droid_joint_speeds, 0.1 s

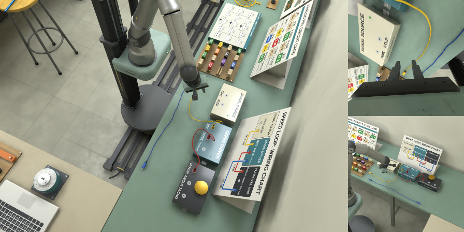R joints 0 17 -31 125 41 46 -3, 436 -122 111, 21 27 -94, -81 -50 -32, 31. Torso joints 480. Camera 601 -794 1198, -19 41 -90, 91 42 0

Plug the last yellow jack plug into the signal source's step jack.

[-0.08, 0.09, 0.03, -0.03, 0.08, 0.35, 0.63, 0.72, 0.000]
